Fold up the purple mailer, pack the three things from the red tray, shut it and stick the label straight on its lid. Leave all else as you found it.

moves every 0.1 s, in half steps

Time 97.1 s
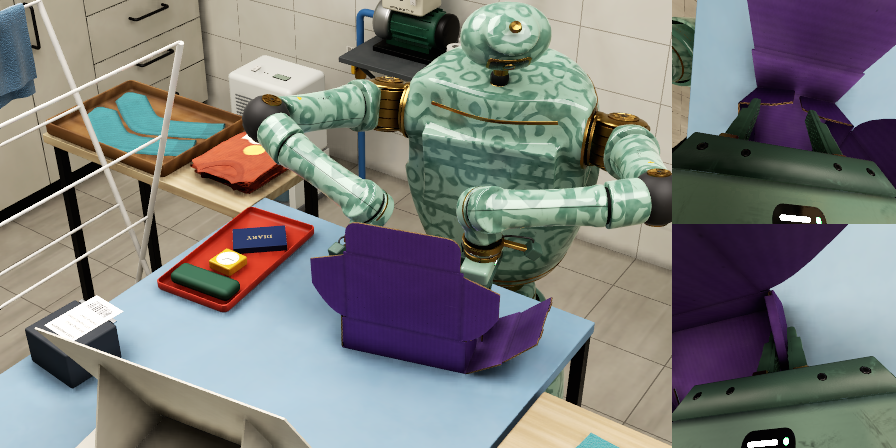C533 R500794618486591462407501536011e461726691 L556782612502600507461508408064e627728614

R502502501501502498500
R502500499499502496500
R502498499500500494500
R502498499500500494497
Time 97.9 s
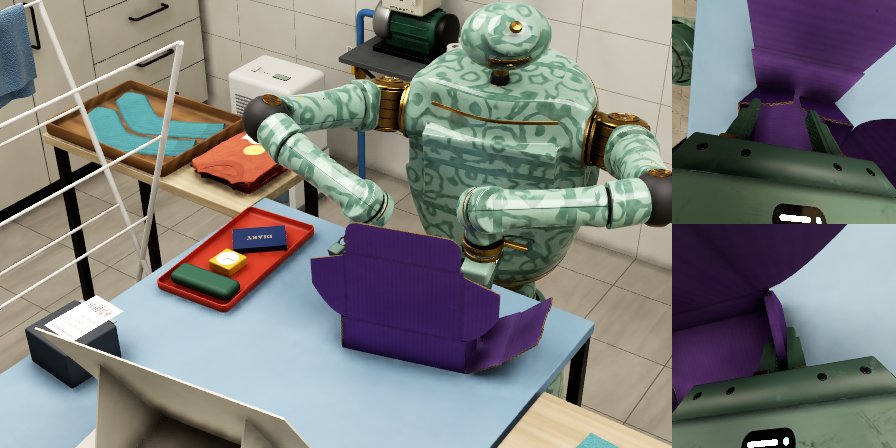C533 R500794618486591462407500536009e461726691 L556782612502600507461507408063e627728614

R502510501502502501497
R502510501500502500497
R502510501500500500497
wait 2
R502520501501502502500
R499530502503502503500
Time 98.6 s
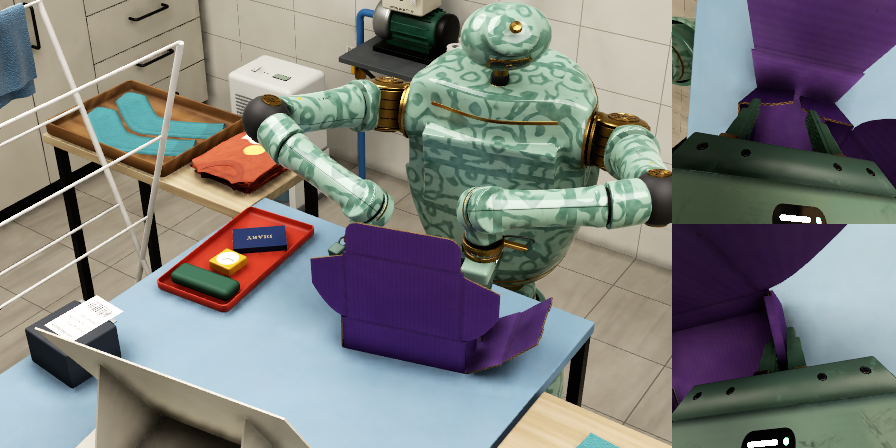C533 R500794618485591462407500536009e461726691 L556782612502600507461507408063e627728614

R499534502505502506506
R499536502
R498530499504502507500
R498528499
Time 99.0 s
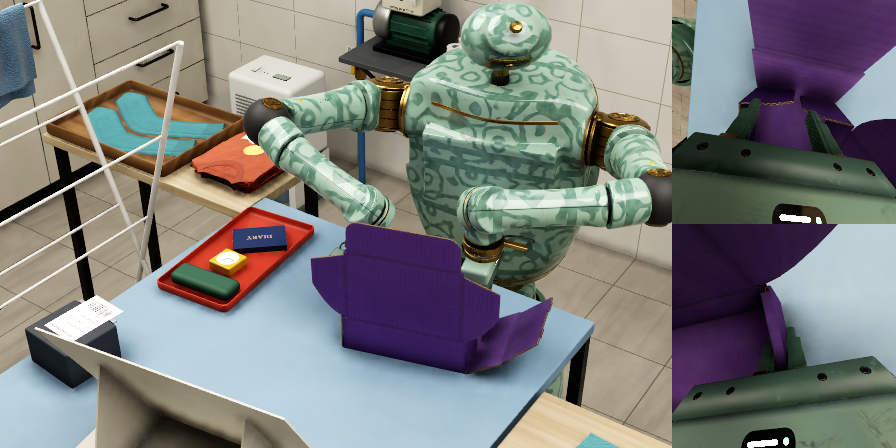C533 R500797618485591462406499535010e461727690 L557782612502600507461508408064e627728614

R498526499504502509500
hold
hold
R498516499499504502500
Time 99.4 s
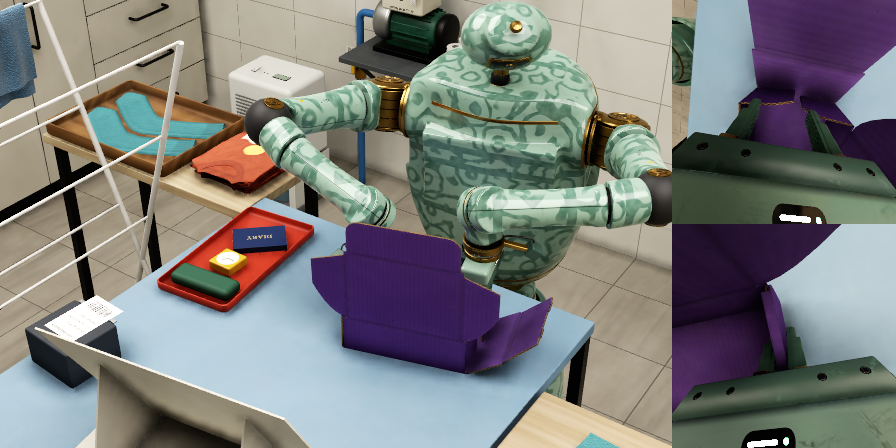C533 R500797619484592463406498535010e462727690 L557782612502600507461507408063e627728614

R499508498497504497500
R499506498497502497500
R499506498
hold
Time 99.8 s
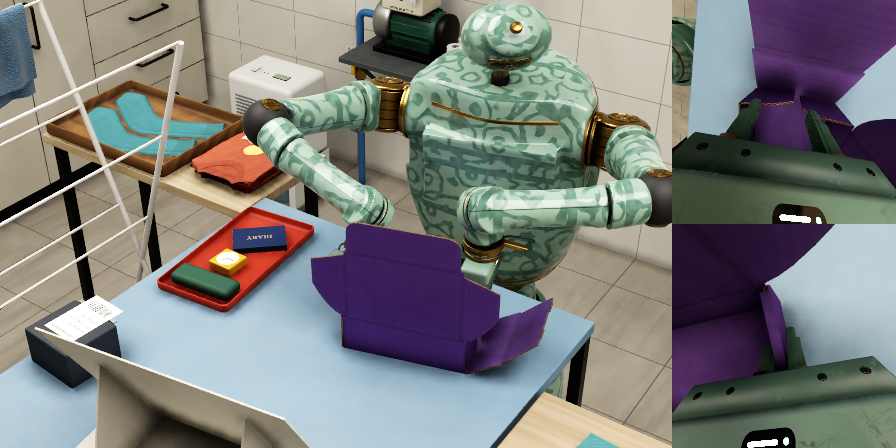C533 R500797619486592463407500536009e461728691 L557783612502600507461508408063e627728614

hold
L507472496494510507482
L514432494487520515500
L524418488479534529500
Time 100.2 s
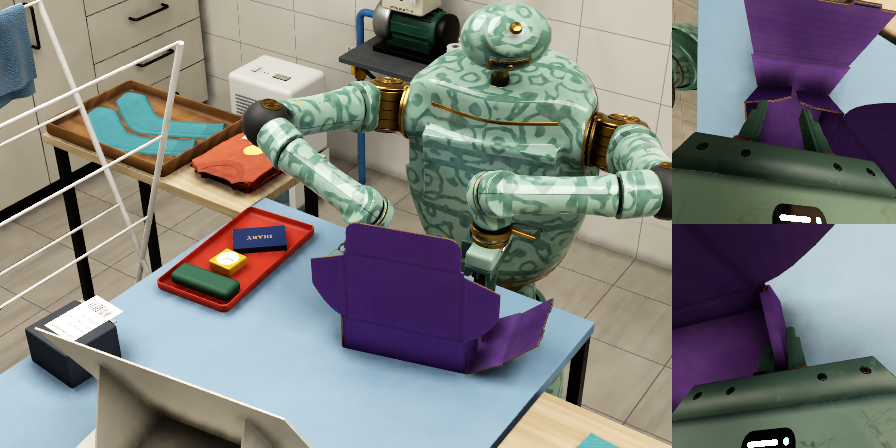C533 R500797618486592463407500536009e461728691 L558774611495600501452499412045e631724615

L531436488474546538500
L538454484471552542500
L540462483470554539500
L547472476468556537500
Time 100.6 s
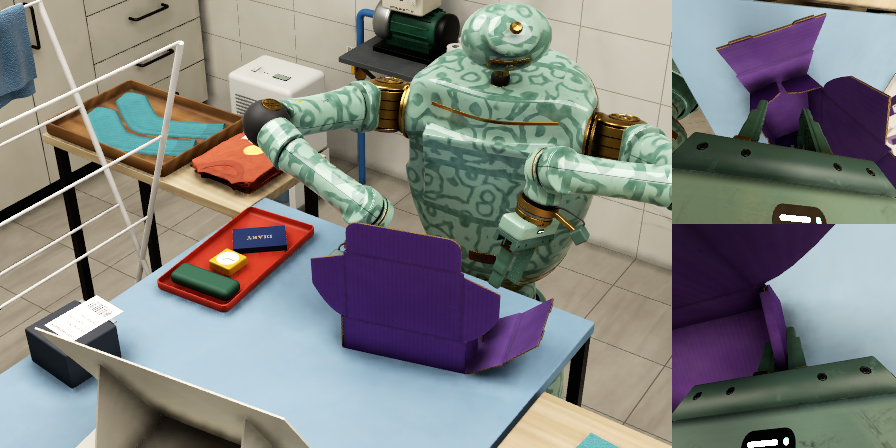C533 R500797619486592463407500536009e461728691 L566764608465593489428465440045e654726618

L552480471470558533500
L560492465471558529500
L564500460469560526500
L567504457467560526500
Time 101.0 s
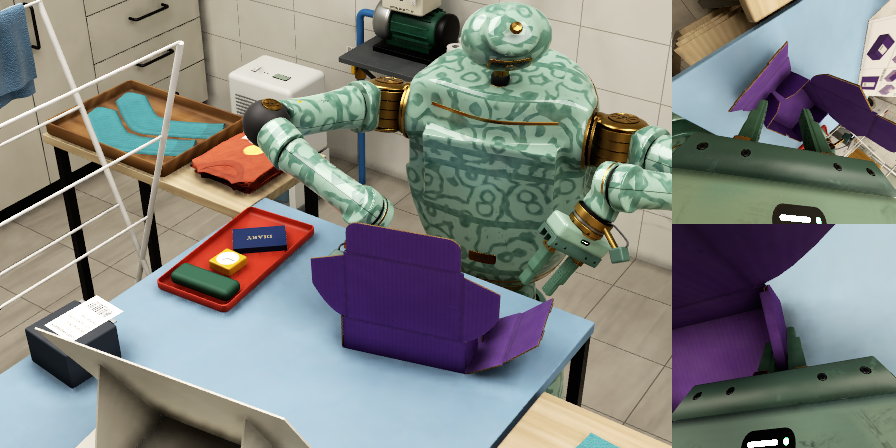C533 R500797619486592463407500536009e461728691 L579763601441580491422440483045e675735627

L569508458467560526500
L568526461471554527500
L560550467477544529500
L544578477488526526500
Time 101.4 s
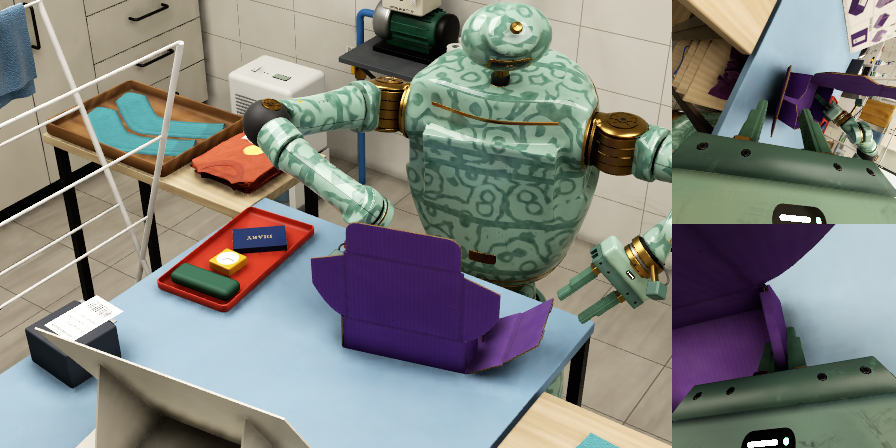C533 R500797619486592463407500536009e461728691 L590768594426567500434427519045e688743637

R498506499498502501500 L529590488500510523500
L514564496502502513500
hold
L500502500500500500500
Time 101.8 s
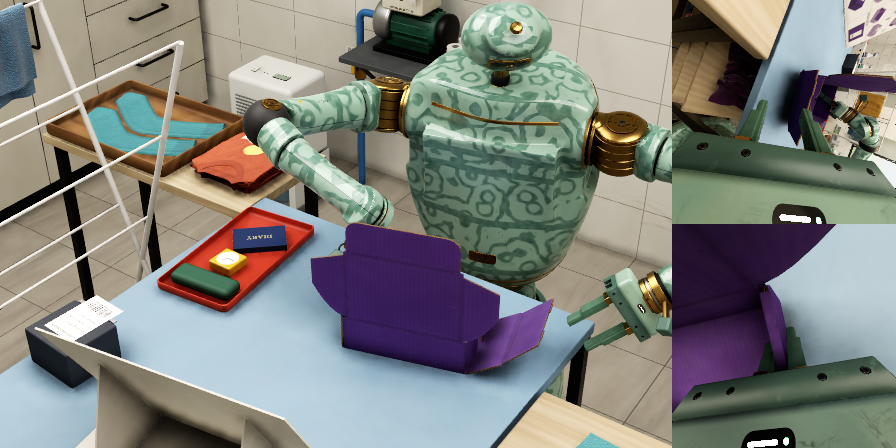C533 R500797619486592464407500536009e461728691 L594780593419558504444420522045e691747641

hold
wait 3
L498500501
hold
hold
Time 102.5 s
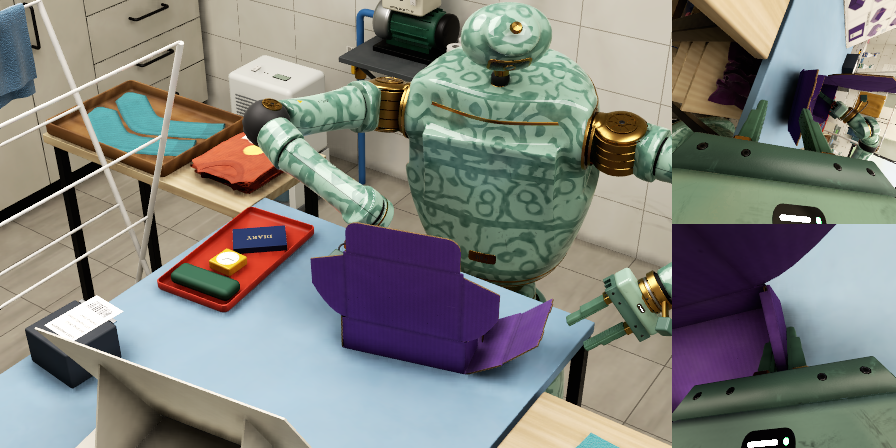C533 R500797619486592464407500536009e461728691 L594780593419558504444420521045e691747641

L499500502
hold
hold
L479534508502500509500
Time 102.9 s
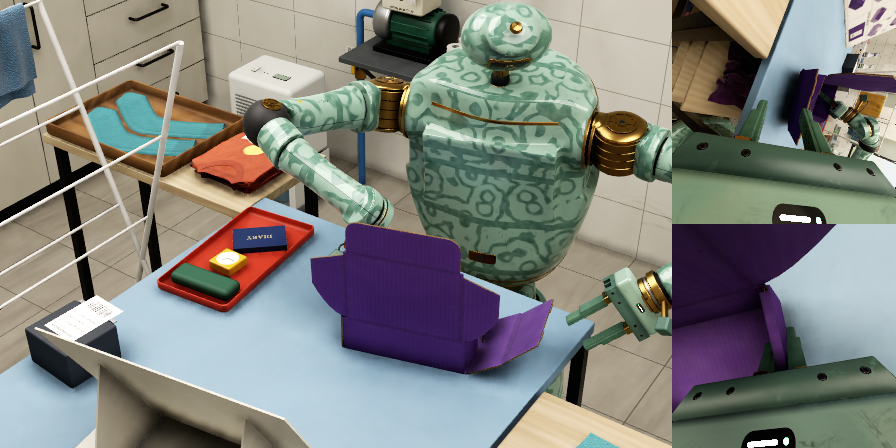C533 R500797619486592464407500536009e461728691 L594780593419558504444420521045e691747641

L453564518504500516500
L429558527506500514500e478524477
L418522530504500509500e471514471
L425486528502500507500
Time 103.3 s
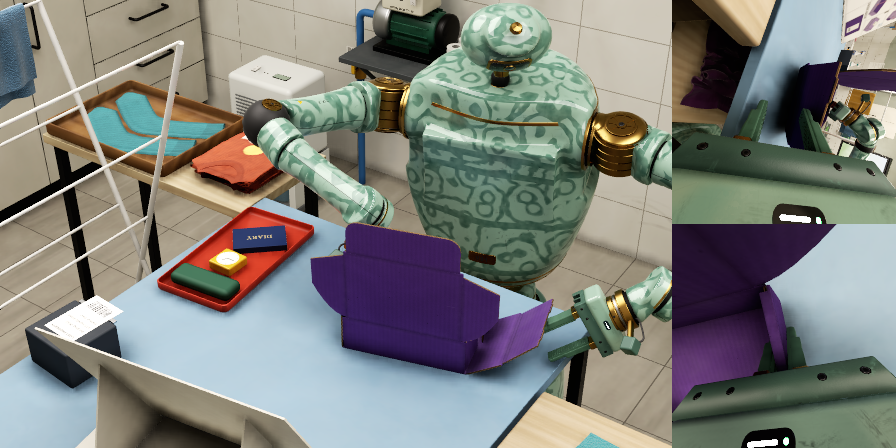C533 R500797619486592464407500536009e461728691 L581790598414551506451415519045e687751636

L443464523
L450458521
L448462520
L444470521
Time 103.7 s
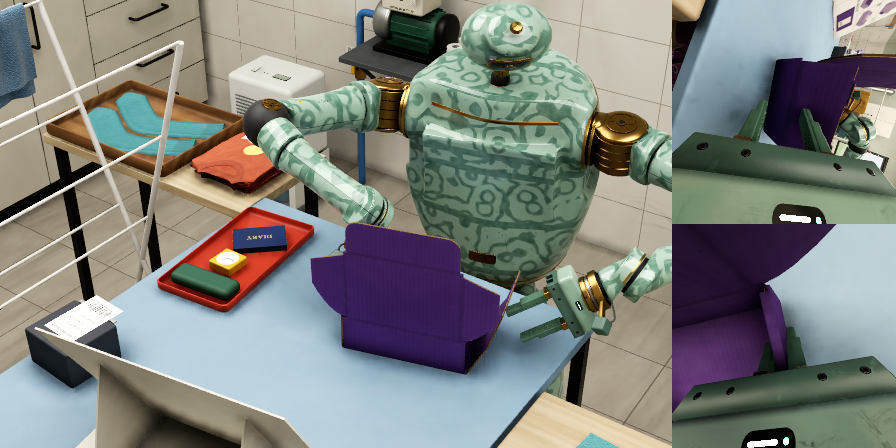C533 R500797619486592464407500536009e461728691 L568782603413550506452414518045e682750632

L441478522
L441486524
L443494523
L457500519498500493500
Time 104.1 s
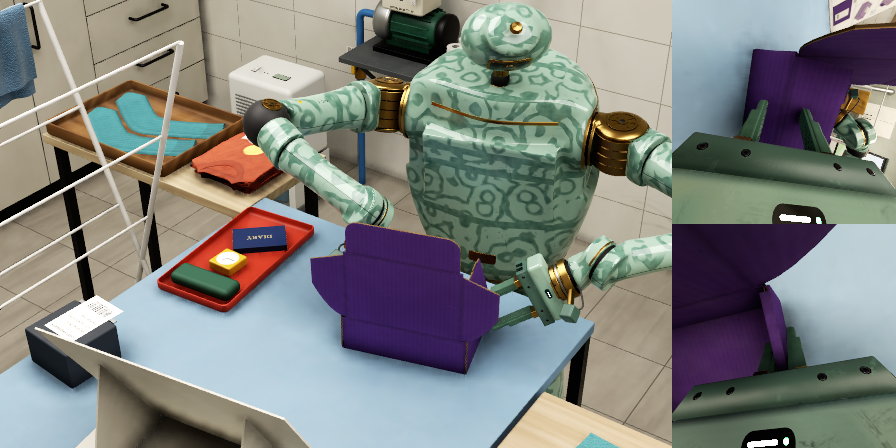C533 R500797619486592464407500536009e461728691 L558779607413550506452414518045e674749626

L474502511494500486500e471474479
L481504509492500483500e472468481
L479508508493500481500
L478512510491502474500
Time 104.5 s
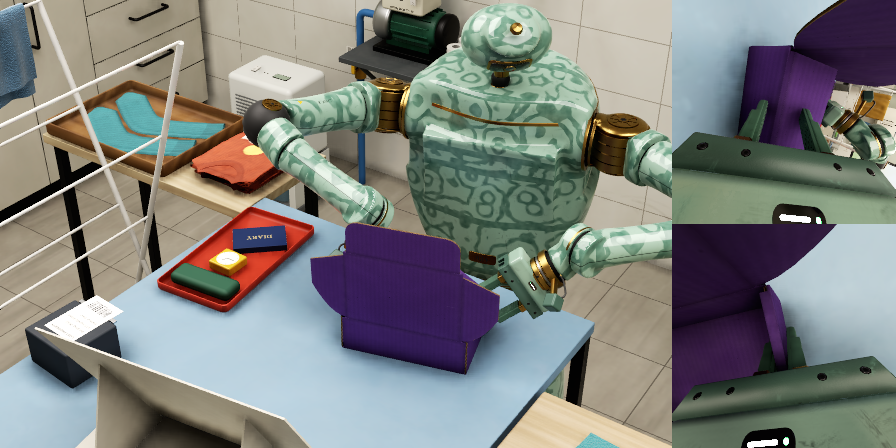C533 R500797619486592464407500536009e461728691 L553780609421561502441422523045e668744622

L481514509489502468500
L483516508487500465500
L484518506489500468500
L486520506491500468500
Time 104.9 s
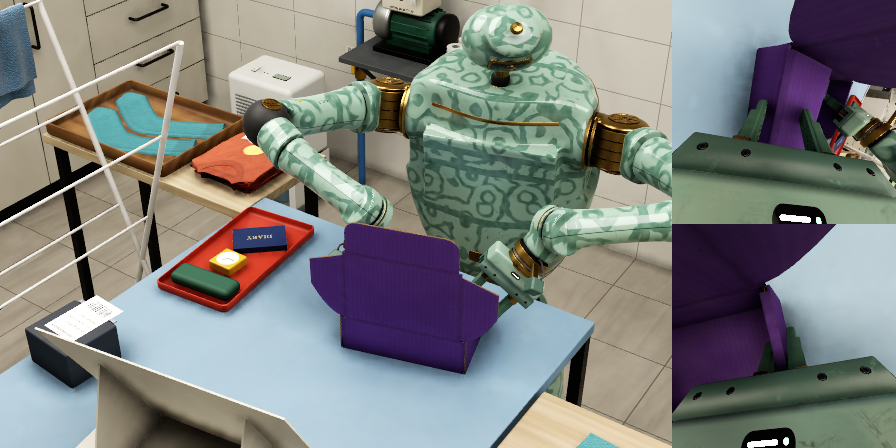C533 R500797619486592464407500536009e461728691 L551782609438578496424441529046e658735618

L486522506490500470500
L486524506488500469500
L488526507490502470500
L488526507490502470500
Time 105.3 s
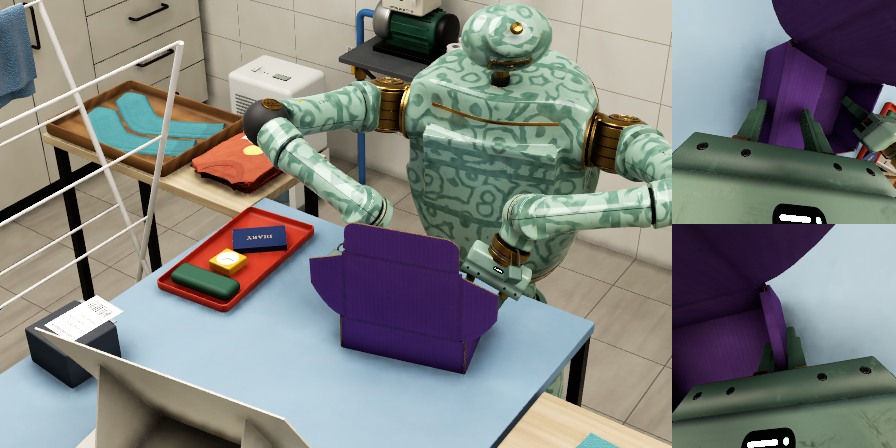C533 R500797619486592464407500536009e461728691 L551785609455589489414460533047e647727616

L488526505490500470500
L490530505491500468500
L493534504491502468497e428470504
L494534505491502468506
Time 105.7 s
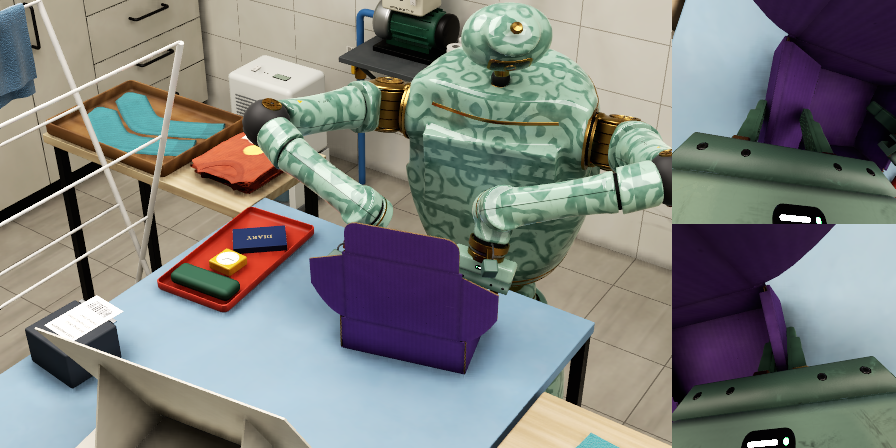C533 R500797619486592464407500536009e461728691 L550788610480596479407488535046e633719616

L494528500488500469500
L494522484485500481500
L494522465481502494500
L498520451479502500500
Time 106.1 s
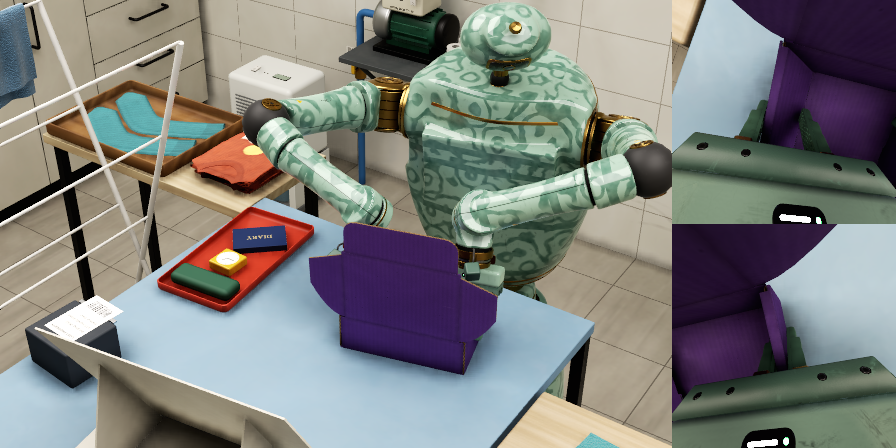C533 R500797619486592464407500537009e461728691 L549792605491594468407503536044e623716618

L502516451477500500500
L503508470
hold
L501500498498500499500
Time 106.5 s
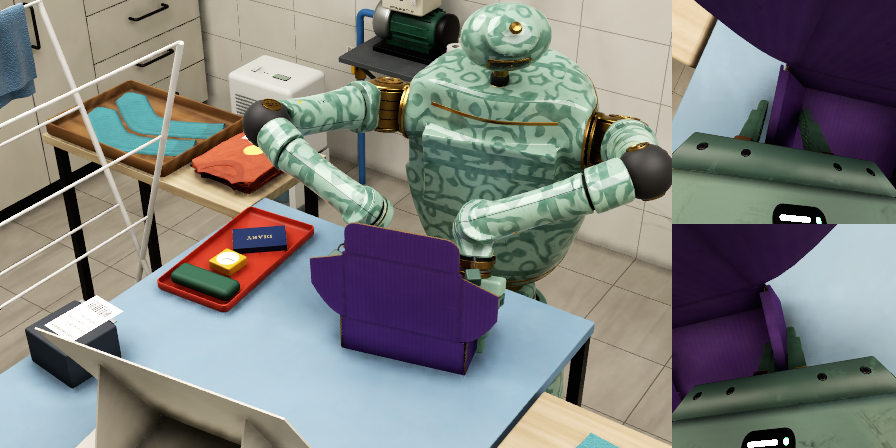C533 R500797619486592464407500537009e461728691 L550794600491591460407506536044e622717618

hold
hold
L502500501500500500492
hold
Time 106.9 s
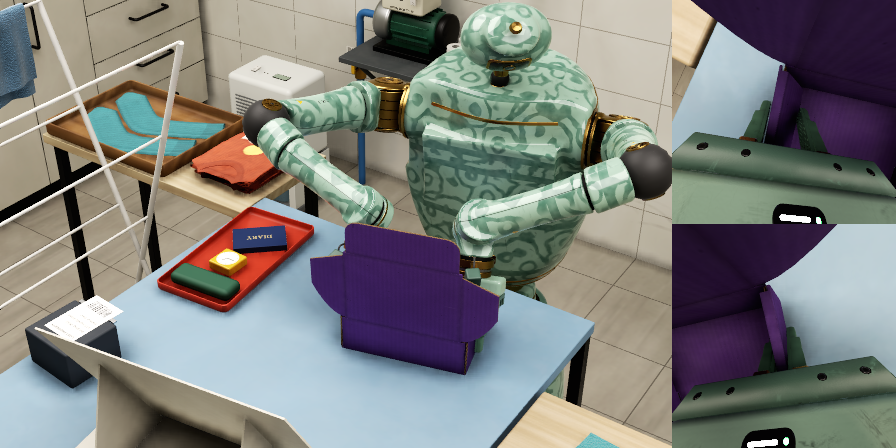C533 R500797618486592464407500536009e461728691 L550794600491591460407506536036e622717618

L501502498500500500492
L501502498
L500502500501500498492
hold
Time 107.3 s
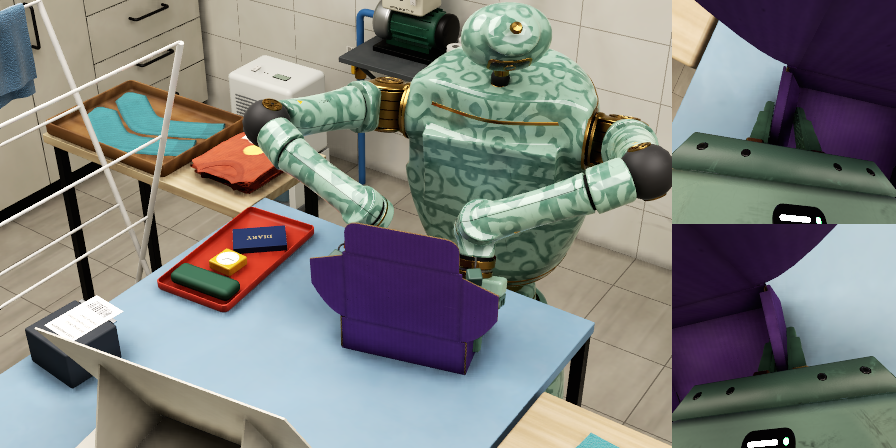C533 R500797618486592464407500536009e461728691 L550794600490591460407506536028e622717618

hold
L500504500499500498492
hold
L498502501500500500500
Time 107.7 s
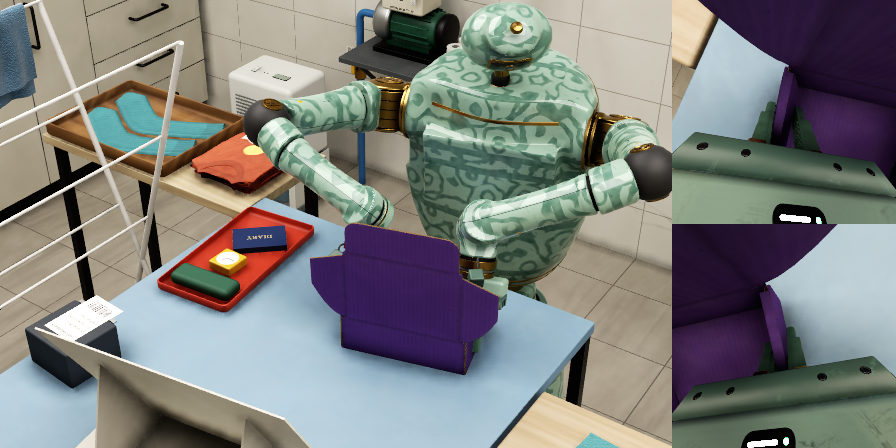C533 R500797618486592464407500536009e461728691 L550794599489591460407504536024e623717618

L498500501503498505500
L498498501504498509492
L498496501505500512500
L495500503502500507492
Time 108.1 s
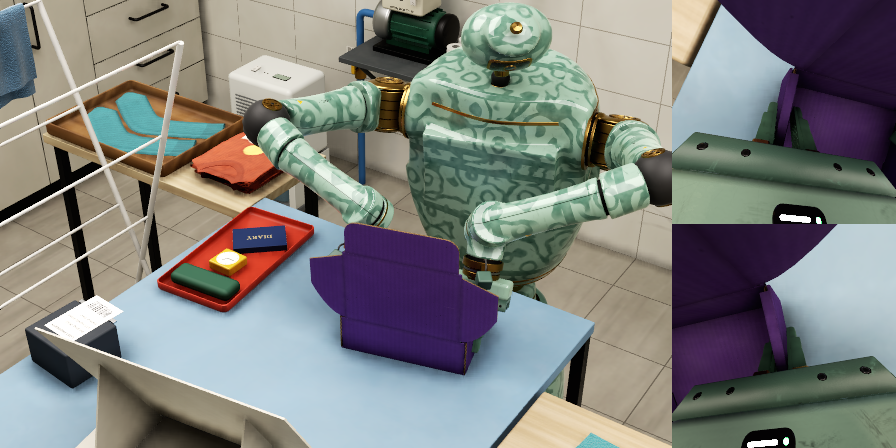C533 R500797619486592464407500537009e461728691 L550794599482591463407496535018e627719617

L494508505499500498500
L493512504498502493500
hold
L494512505501500498492
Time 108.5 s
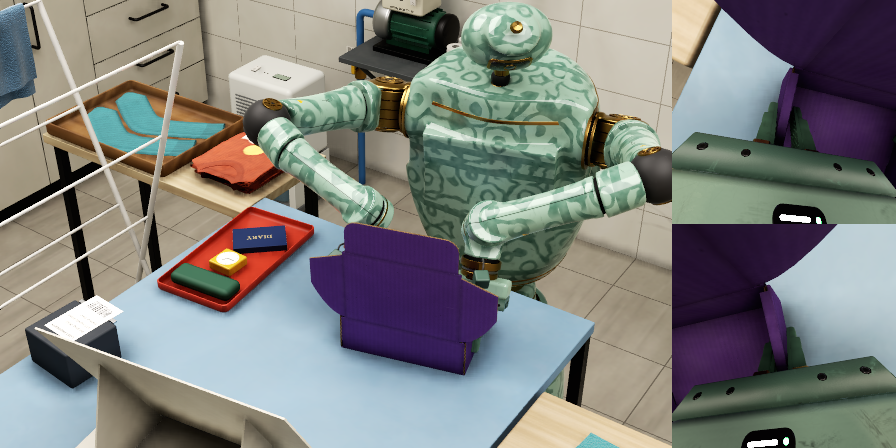C533 R500797619486592464407500537009e461728691 L550794599485591461407500536018e626718617

hold
hold
hold
L499508504
L501506502
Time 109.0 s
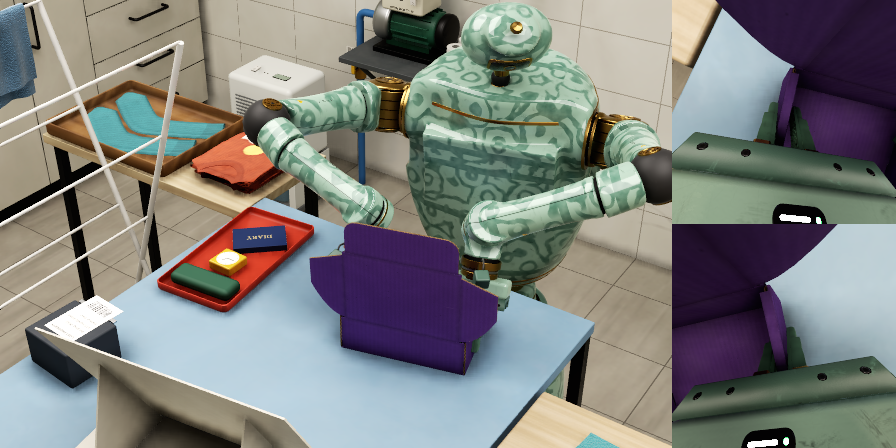C533 R500797619486592464407500537009e461728691 L550794599485591461406499535017e626718617

L501502502503500503500
L501500502503502503500
L499498502503502505492
L498498501503500505500
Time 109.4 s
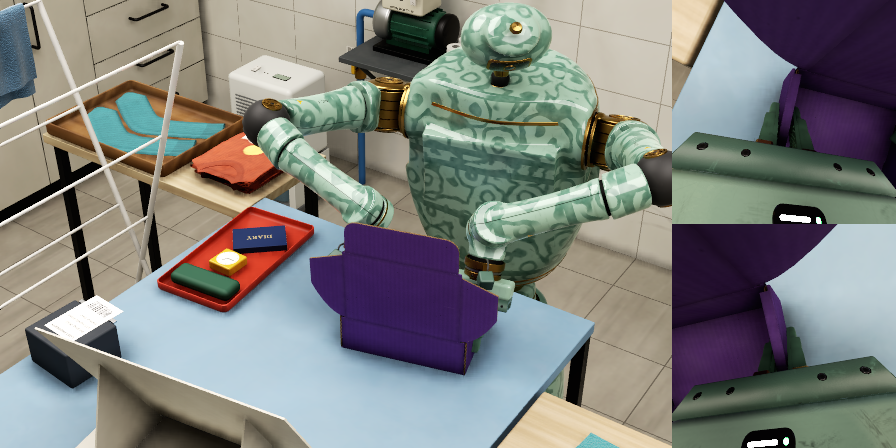C533 R500797619486592464407500537009e461728691 L551794599482591463407496536014e628719617

L498504501501500498500
L497510503498500493500
L497512503498500493500
L497512503499500496495
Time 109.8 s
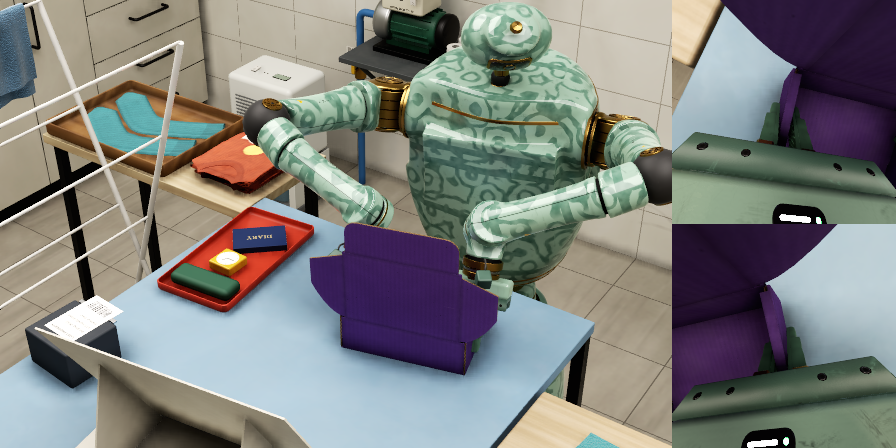C533 R500797619486592464407500537009e461728691 L551794599485591461406499535013e627718617

hold
hold
L499508502
L502506501502500501500
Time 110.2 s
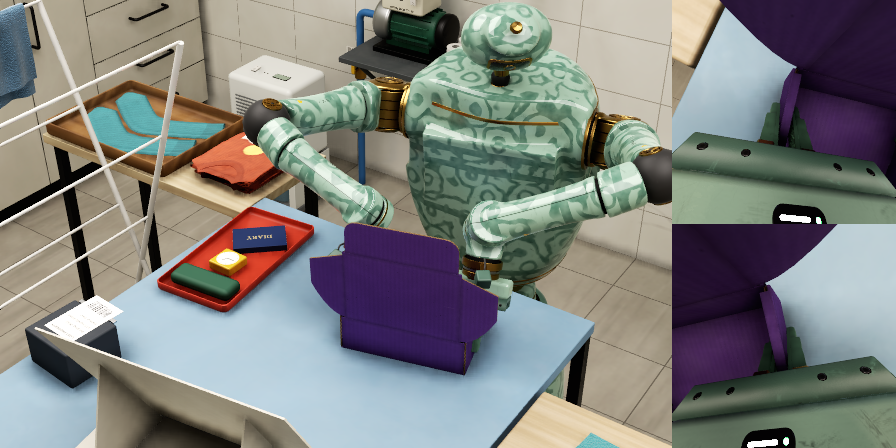C533 R500797619486592464407500537009e461728691 L551794599485591461406500535012e627718617

L502502501503500503500
L502500501503500503492
L499498502505500506500
L498498501505500506496
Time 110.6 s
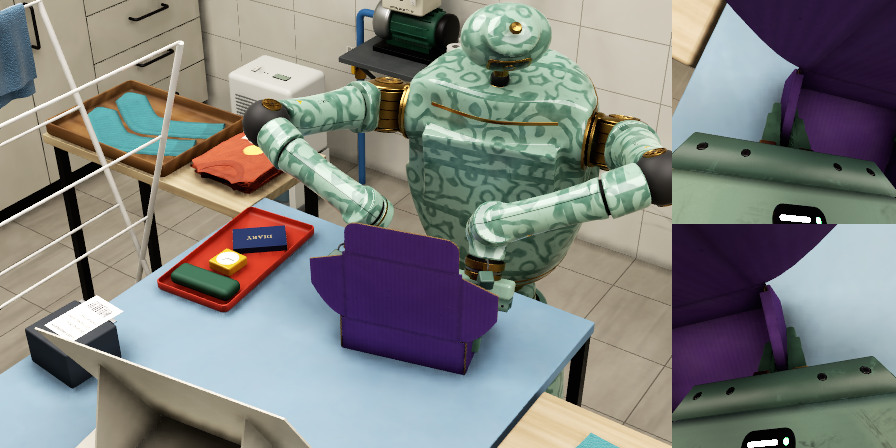C533 R500797619486592464407500537009e461728691 L551794599484591462406498535009e628719617

R501506498 L498504501501500502500
L498510501501502498500
L498512501501502498500
L498512501501500498500
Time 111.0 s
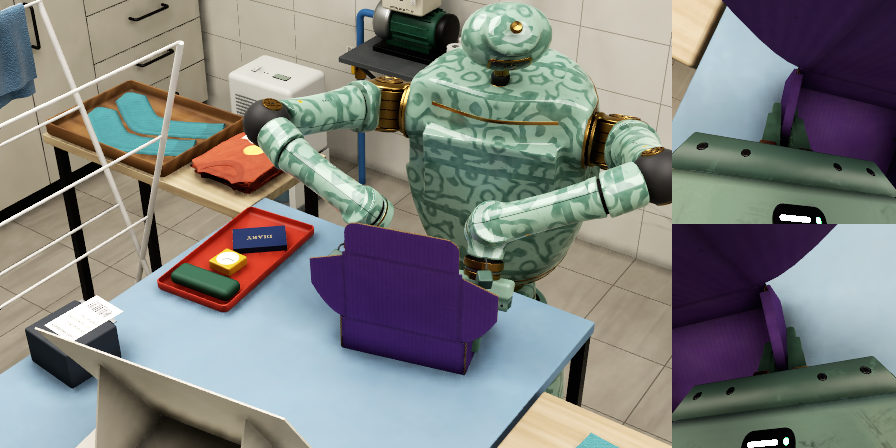C533 R500797619486592464407500537009e461728691 L551794599485591461407500536009e627719617

hold
hold
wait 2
L500522500502500499506
L502530501501500496500
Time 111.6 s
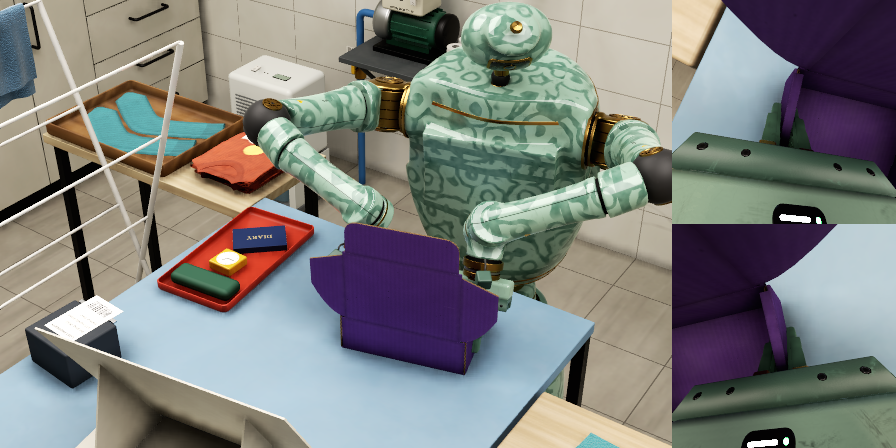C533 R500797619486592464407500537009e461728691 L551794599486591461407501536010e627719617

L502534501
L502528501499500496500
L502526499
L501526498497500495500
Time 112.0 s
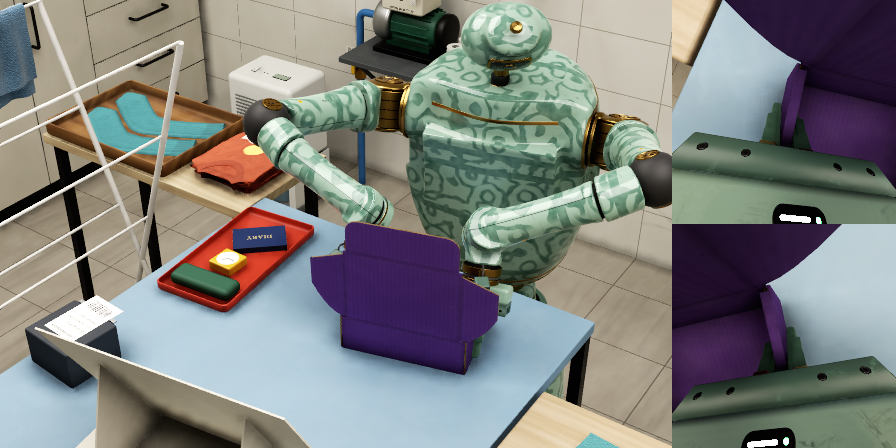C533 R500797619486592464407500537009e461728691 L552797599487592462407502536009e626720616

L501524498
hold
hold
L501512498498498501500
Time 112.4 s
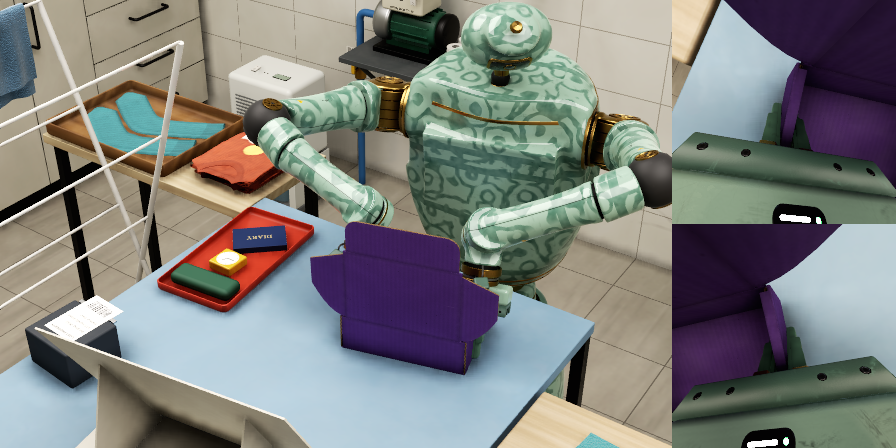C533 R500797619486592464407500537009e461728691 L552797599488592462407503536009e625720616

L501504498500498506500
hold
hold
L499502498
hold
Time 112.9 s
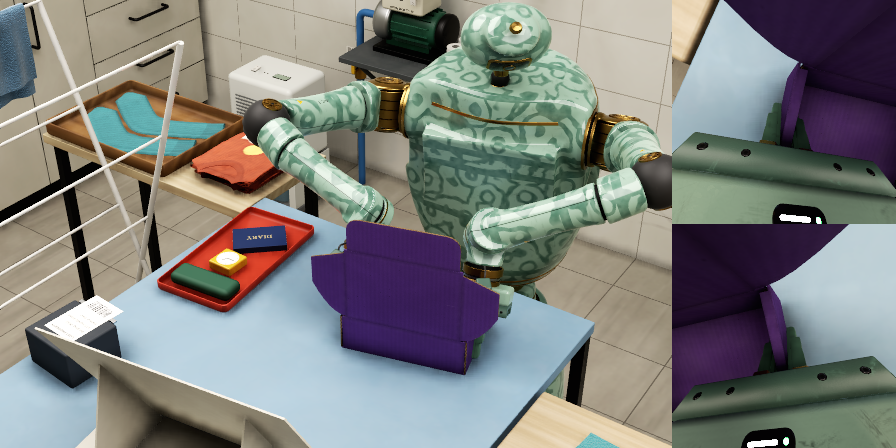C533 R500797619486592464407500537009e461728691 L552797599486592463407500536009e627720616

R501506498496500501540 L499502498498500501540
R501506498496500501540
R501506498498500501540 L501504498
R500506500498500501540
